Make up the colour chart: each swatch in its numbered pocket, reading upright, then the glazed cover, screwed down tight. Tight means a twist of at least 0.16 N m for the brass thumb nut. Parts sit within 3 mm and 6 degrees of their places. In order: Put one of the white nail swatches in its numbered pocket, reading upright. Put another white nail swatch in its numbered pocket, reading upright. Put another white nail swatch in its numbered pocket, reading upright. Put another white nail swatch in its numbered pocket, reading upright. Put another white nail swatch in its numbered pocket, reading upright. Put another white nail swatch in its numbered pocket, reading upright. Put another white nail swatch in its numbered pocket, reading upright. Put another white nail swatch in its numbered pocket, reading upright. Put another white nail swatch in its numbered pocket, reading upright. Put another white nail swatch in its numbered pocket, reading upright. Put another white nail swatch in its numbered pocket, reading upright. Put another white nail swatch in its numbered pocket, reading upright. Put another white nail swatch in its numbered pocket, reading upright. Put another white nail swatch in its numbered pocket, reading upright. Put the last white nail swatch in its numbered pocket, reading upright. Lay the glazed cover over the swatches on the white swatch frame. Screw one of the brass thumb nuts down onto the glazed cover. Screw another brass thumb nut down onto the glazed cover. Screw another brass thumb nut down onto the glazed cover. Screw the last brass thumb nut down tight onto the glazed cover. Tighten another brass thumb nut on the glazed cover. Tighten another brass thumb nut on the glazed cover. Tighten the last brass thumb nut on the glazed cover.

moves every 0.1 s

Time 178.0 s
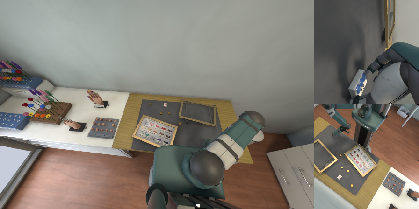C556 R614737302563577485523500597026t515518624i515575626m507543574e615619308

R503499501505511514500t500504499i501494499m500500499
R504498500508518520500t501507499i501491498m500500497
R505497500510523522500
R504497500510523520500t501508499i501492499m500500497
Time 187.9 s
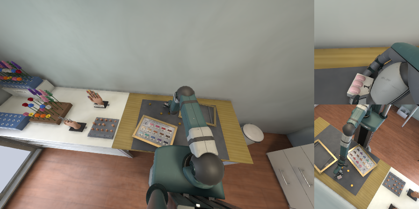C556 R520737411447577536556500583025t515519624i516573625m507544571e536613343

R502502498509510514500m500500497
R501501499504504506500i500492499m500500497
hold
Rm500500497
Rt501505499i501494499
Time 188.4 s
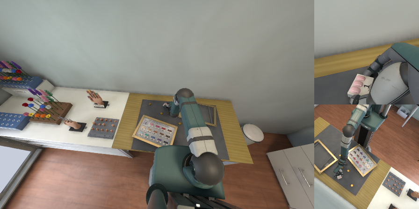C556 R520737411443570543561500579025t515519624i515573625m507544567e537617343

Rt500502500i500498500m500500501
Rt500499500i500501500
Rt500497500i500503500
Rt500496500i500505500
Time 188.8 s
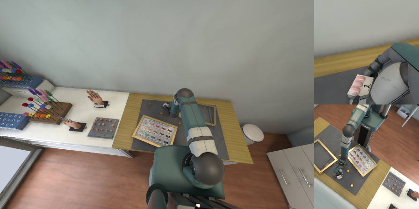C556 R520737411443570543561500580028t515517624i515576625m507544568e537617343

Rt500496500
Rt500498500m500500502
Rm500500504
R500498500i500501500m500500505
R500491500500499498500
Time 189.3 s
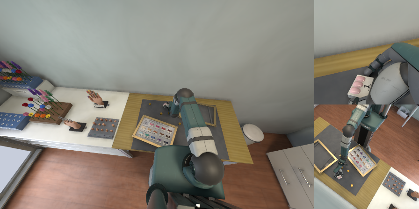C556 R520737411443570543561500580032t515514624i515579625m507544572e537617343

R500483501501497495500
R499481501501490486500
R497484501501483476500m500500501
R495490501502476467500
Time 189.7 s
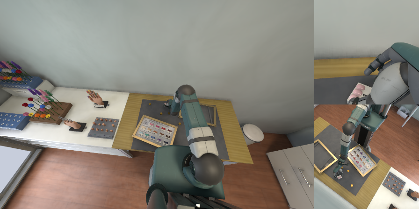C556 R520731411452579537549489587033t515514624i515580625m507544574e536609343

R494495502503471460500
R494498501503468457500
R494498500503466456500
R493499499504466456500
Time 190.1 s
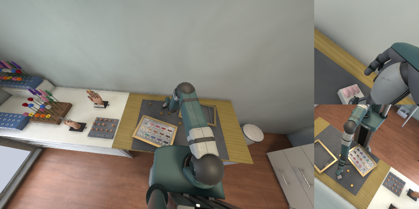C556 R519730411490595529494470595033t515514624i515580625m507544574e534605342

R493501499504465457500
R494502499505465457500
R495502498505466459500
R497504497505472466500
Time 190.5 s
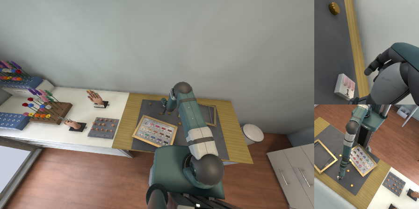C556 R519730411529586542436485576033t515514624i515580625m507544574e530604341

R497507498503479475500
R499510499502488485500
R500511499501495493500
R500508499
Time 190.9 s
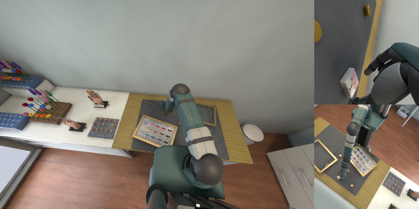C556 R519733411540576552420500561033t515514624i515580625m507544574e528607341

R500503500500500500500
hold
R500500500
R500501500t500506500i500494500
R499506500t500502500i500498500
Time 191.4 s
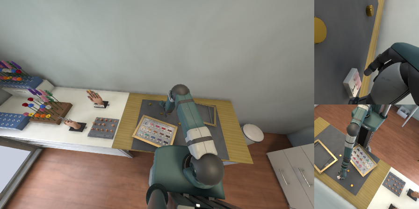C556 R519735411539576552420500560029t515516624i515577626m507544574e528608341

R499511501501499499500t501506500i501494500m500500498
R499509501t500504500i500494500m499500500
hold
R500500500t500503500i500495500m500500501
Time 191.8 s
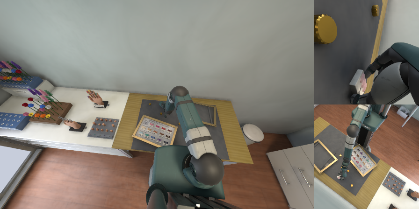C556 R518738411540575553420500560022t515520624i515571626m506543574e528612342

Rt500504500i500496500
hold
R500499500499501501500t500504500
R500498501494506506500t500502500i500496499
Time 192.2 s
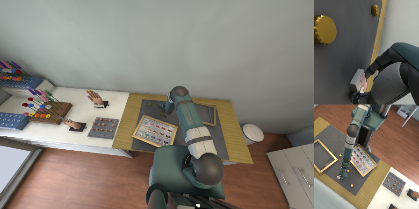C556 R518737411539576552420500561019t515523624i515570626m506544574e528611342

R501498503487513512500t500506499i501491498m500500497
R502498505482521518500
R503497505481527522500t501508498i501491498m500500497
R503498504483531524500m500500497
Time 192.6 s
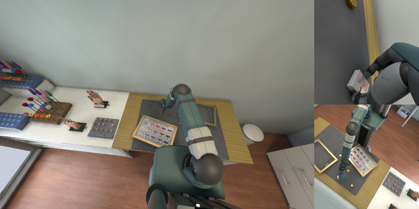C556 R519737412528594520443499582018t514523624i515568625m507544571e530608342

R503498504486533524500m500500497
R504499503490534524500m500500497
R505499502494535525500
R505501500497535525500m500500497
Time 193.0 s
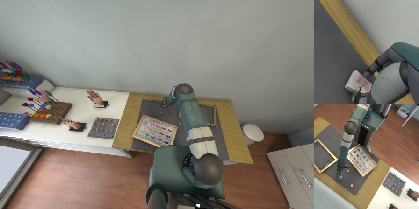C556 R519737412498600500488499599018t515523624i515568625m507544568e533607342

R504501499500535525500
R505502498503534526500
R505502497506532527500m500500497
R504503496510530528500
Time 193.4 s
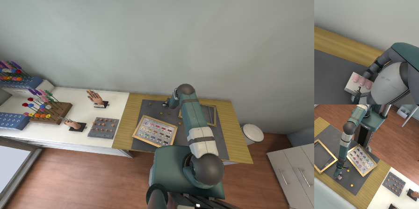C556 R519737412464592514535500594018t515523624i515568625m507544564e535608343

R504503495513527528500
R503503495514522525500m500501499
R503503496513516521500
R502503498509509512500
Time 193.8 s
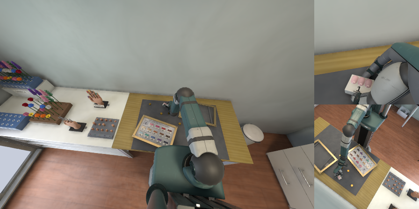C556 R520737411444572541560501580018t515523624i515568625m507545563e536616343

hold
R500500500
hold
Rt501506499i501494499
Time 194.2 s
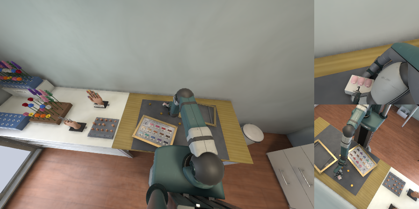C556 R520738411443570543560500580018t515523624i515568625m507545563e537617343

Rt500502500i500498500
Rt500499500i500501500
Rt500497500i500503500
Rt500495500i500505500
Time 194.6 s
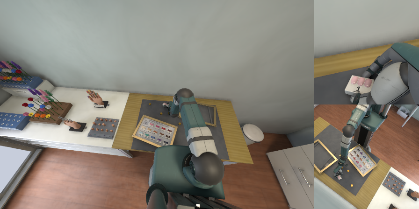C556 R520738411443570543560500580021t515521624i515570626m507545563e537618343

Rt500487500i500515500m500499505
Rt500489500i500512500m500498507
Ri500508500m500498508
Rt500499500m500500506
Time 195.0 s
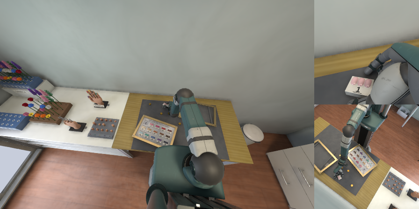C556 R520738411443570543560500580037t515510624i515582626m507543569e537618343

Rm500501504
R500498500m500501503
R500491500500499499500
R500483501501497496500
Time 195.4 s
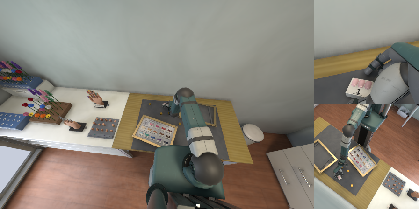C556 R520735411444571543560499580037t515511624i515583626m507544574e537616343

R499481501501491487500
R497484501501483476500
R495490502502475466500
R494494502503470460500
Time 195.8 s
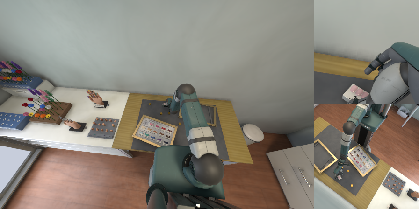C556 R519730412463587533532479592037t515511624i515583626m507544574e536608343

R494497501503468457500
R494498500503466457500
R493500500504466457500
R494501499505465457500
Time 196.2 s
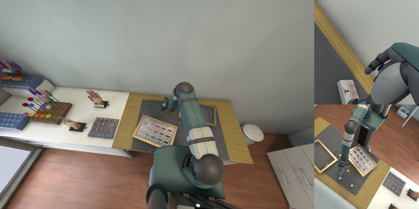C556 R519730412506595531471472591037t515511624i515583626m507544574e533605342

R494502498505465457500
R495502497505466459500
R496504498504471466500
R497507498503479474500
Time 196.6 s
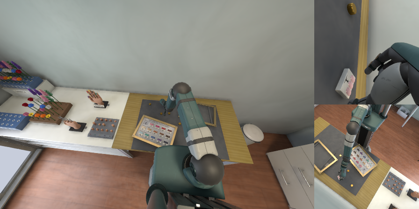C556 R518731412536580548426494566037t515511624i515583626m507544574e529605341

R499510499502487485500
R500512499
R500508499501499499500
hold
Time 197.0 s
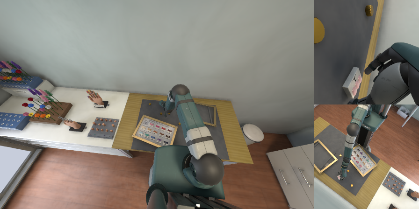C556 R518734411539576552420500560037t515511624i515583626m507544574e528608341

R500500499500500500500
hold
R500501500t500506500i500495500
R499506500504497497500t500502500i500499500
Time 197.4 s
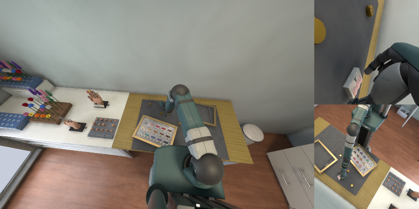C556 R518735411539575552420500560034t515513624i515580626m507544574e528608341

R498511499508494494500t500506500i500495500m500500498
R498509499507494495500i500495500m499500500
hold
R499500500501499500500t500503500i500495500m500500501
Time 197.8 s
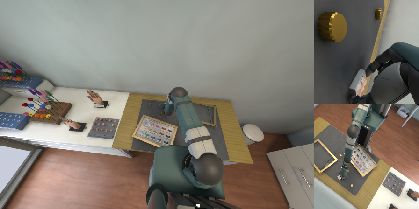C556 R518737411540569560417500555027t515517624i515576626m506543574e527613342

R500500500499501501500t500504500
R500499502493505505500i500495499
R501498503487510511500t501507499i501491498m500500497
R501497504482517516500
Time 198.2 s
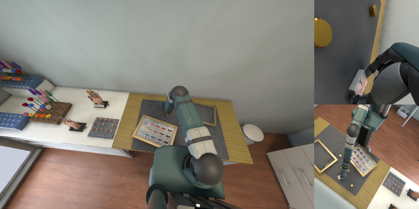C556 R518737412538579548422499563025t515518624i515573625m506544572e528611342

R502497505480522519500t501509499i501491499m500500497
R502497504483522519500m500500497
R501498503487519515500m500500497
R501499501493512509500m500500497
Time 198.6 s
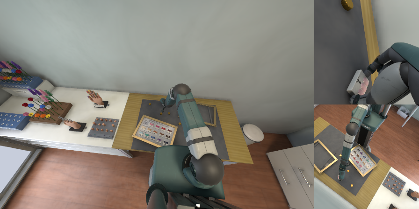C556 R518737412527594519444500583025t515519625i515573626m506544569e530607342

R500498501
R499492498t501508499m500500497
R496484495500499500500
R487476485501496499500t501507499i501492499m500500497
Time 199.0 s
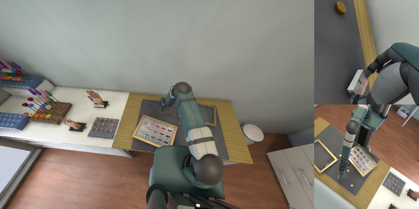C556 R517733411526595518445500583025t515519625i515573626m506544565e530604341

R477474473501492498500i501493499m500501498
R466482461502489497500t501506499
R459492453502486497500i500494499m500501500
R455499448502484497500i500493499
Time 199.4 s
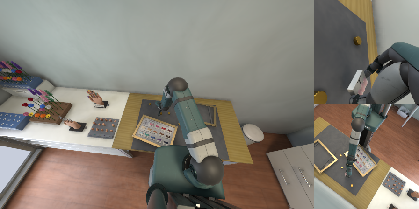C556 R503726394526593525431500572026t516519625i515573626m506545564e522593337

R454500447502484497500t500508499i500492499
R454501446502483498500m500500499
R454501446503483498500
R454501446503482498500t500507499i501493499
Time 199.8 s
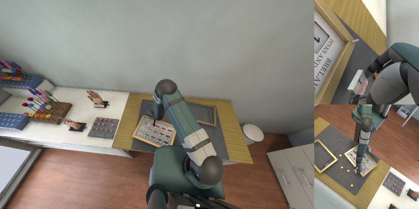C556 R485726373522591535416500554025t515519624i515573626m506545563e508590330

R456502448503482498500t500505499i501495499m500500501
R463507456502485498500t500504499i501496499m500500502
R471512466502488499500m500499503
R482515480501493500500t500507499i500493499
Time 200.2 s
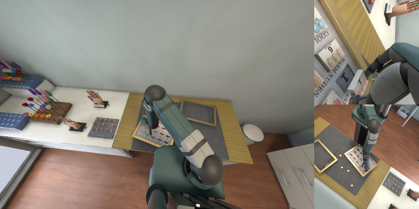C556 R472729357516589542407500536026t515518624i515573625m506544566e496592323

R491514491500497500500t500509499i500492499m500500501
Ri501492499m500501498
R499503499
Rm500501497
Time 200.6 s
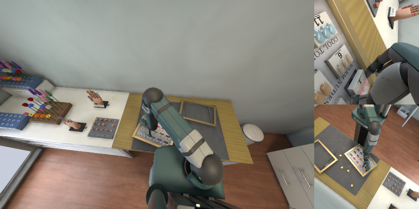C556 R470732355516590542406500535025t515519624i515573626m506545565e494595323

R500500500i501491498
hold
R500501501
R499502502499501501500
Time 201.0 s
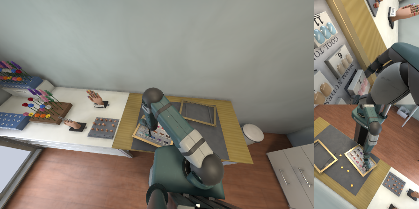C556 R470733355516590542406500535026t515519624i515573625m506545563e494596323

R499503502
R499504501
R500503501500500500500
hold
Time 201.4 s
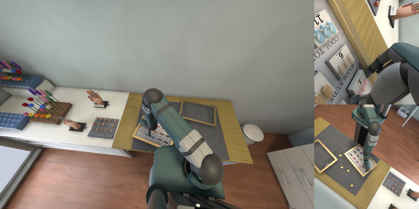C556 R470734356516590541407500536026t515518624i515573625m506545563e494597323

hold
R501501500
hold
R500500500
Rt500506499i500494499
Rt500502500i500498500
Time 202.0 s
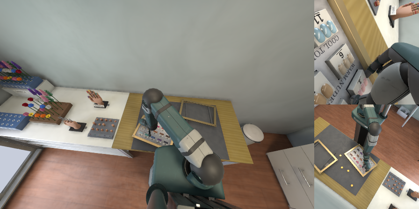C556 R470734356516590541407500536026t515518624i515573625m506545563e494597323

Rt500499500i500501500
Rt500497500i500503500
Rt500497500i500503500
hold
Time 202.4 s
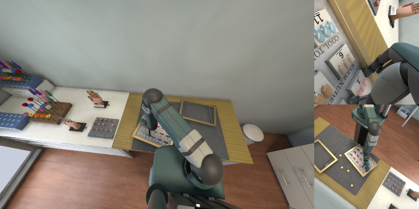C556 R470734356516590541407500536030t515516624i515576625m506545563e494597323

Ri500502500m500500501
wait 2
Ri500502500
hold
R500498500i501503500
R500495500t501498500
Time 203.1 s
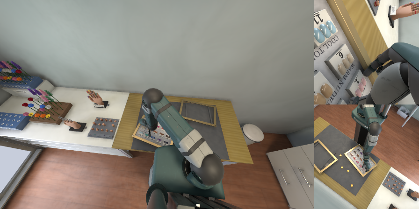C556 R470734356516590541407500536031t515515624i515577625m506545564e494597323

R500492500t500499500
R500492500
R501495500m500499501
Rt500501500i499499500m500499505
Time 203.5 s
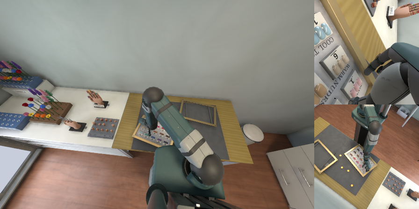C556 R470731356516590541407500536033t515514624i516579625m506545564e494594323

Rm500500506
Rm500500506
R500498500t500494500i500506500m500499505
R502491500t500482500i500519500m500499504
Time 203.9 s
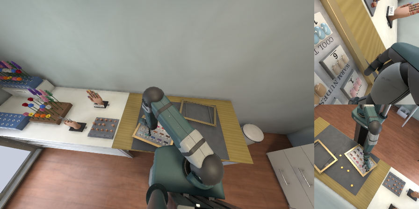C556 R470731356516590541407500536035t515512624i515581625m506544572e494594323

R507485501499502500500m500499503
R521484505498507501500
R537488508497512502500m500500501
R554494511497517503500
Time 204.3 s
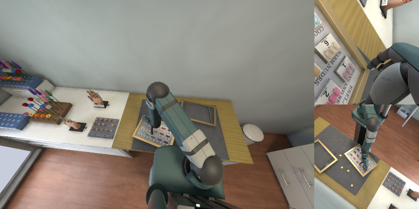C556 R481725358519591536412500547058t515497624i515597625m506543574e499588324

R565498513496521503500
R571500514496523503500
R572500515496524504500
R573499515497525504500
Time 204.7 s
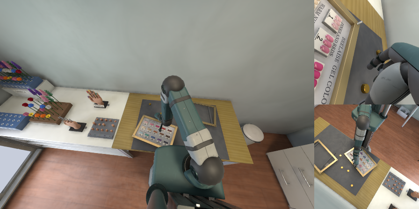C556 R508725364523594524431499573058t515497624i515597625m506543574e516587333

R574499515497525504500
R574500515497525504500
R574500515497525504500
R575499515498525504500
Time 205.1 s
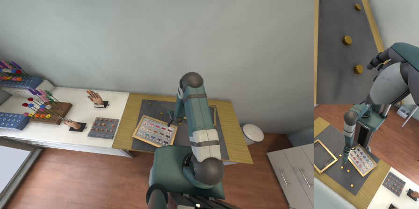C556 R537725369523597511461499592058t515497624i515597625m506543574e537586337

R576499514498525505500
R575499514498525505500
R576500514498524505500
R576500514499523504500
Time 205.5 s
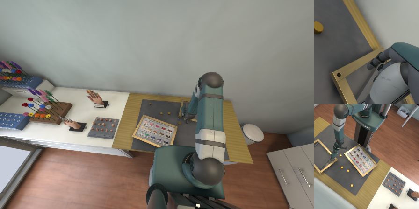C556 R566725375518598501494500600058t515497624i515597625m506543574e557585337

R576500513500523505500
R575499513500522505500
R575499512500521505500
R575499512500520504500
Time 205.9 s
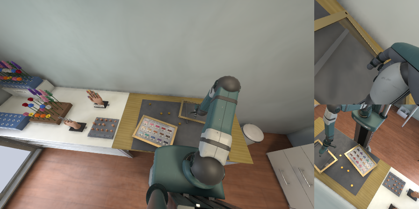C556 R595725381510599496525501597058t515497624i515597625m506543574e575587333

R575500512500519504500
R574500512500518504500
R574499511501518504500
R573499511501517504500
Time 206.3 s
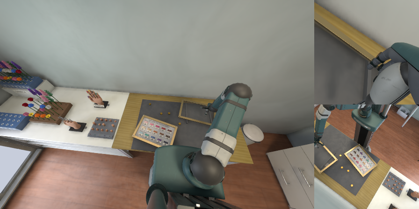C556 R624725386502600495549504587058t515497624i515597625m506543574e589592328

R571500510501516504500
R559503509501513503500
R544506506501509502500
R524509503501505501500
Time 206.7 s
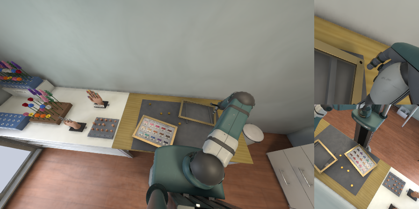C556 R645727390496600495562506578058t515497624i515597625m506543574e598602325

R510510501
R502507500
hold
hold
hold
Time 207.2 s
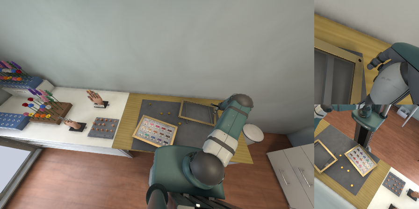C556 R646729390496600496563506577058t515497624i515597625m506543574e599606325

R501507500
R501513500500499499500
R500512500498494497500
R499505502496489494500
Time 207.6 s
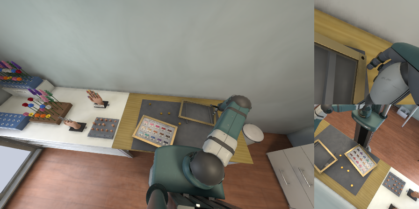C556 R646733390498600495561505579058t515497624i515597625m506543574e599610325

R499500505495486493500
R499500508495486493500
R499501510496486493500
R498502510497488493500t496501500
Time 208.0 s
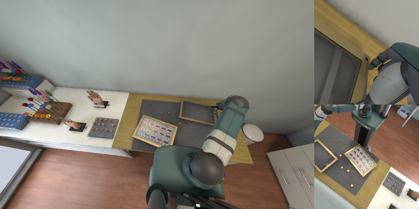C556 R647733393509599489545506589059t519496624i514597625m506543574e598611326

R497498507i502500500
R497493504500500500500t495501500
R498487502t494501500i503499501
R498483501500501501500t498501500
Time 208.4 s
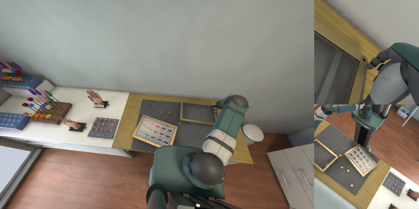C556 R647730394512599489542505591059t514497624i515597625m506543574e597610326

R499487501t501500500i500499500
Ri499500500
hold
hold
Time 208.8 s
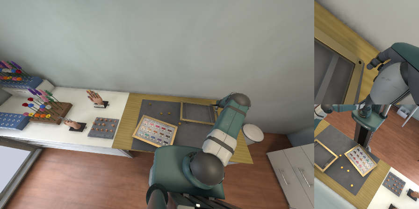C556 R647727394512599489542506591058t515497624i515597626m506543574e597607326

R500497500
R500495500
R500494500
R500495500
